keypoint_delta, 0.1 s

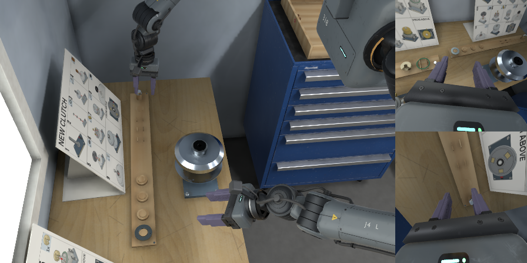R -161 977 1055, -5 99 -13, -100 -5 0, 48. L 52 858 503, -78 57 25, 31 0 95, 60. Base. Camera 1073, 2 75 66, 100 -3 0

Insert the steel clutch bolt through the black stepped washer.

R473512521511499529511505517 L500500500
